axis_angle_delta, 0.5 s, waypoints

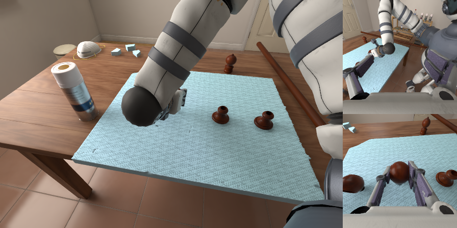R 432 -271 97, 52 -66 -54, -79 -62 0, 38. L 320 66 315, -34 -91 -25, -94 33 9, 120. Camera 123 -46 403, 58 -40 -71, -57 -82 0

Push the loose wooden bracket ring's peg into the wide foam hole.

right position: 0.1 -0.1 -0.9; gripper: 2.9
left position: 0.0 0.0 0.0
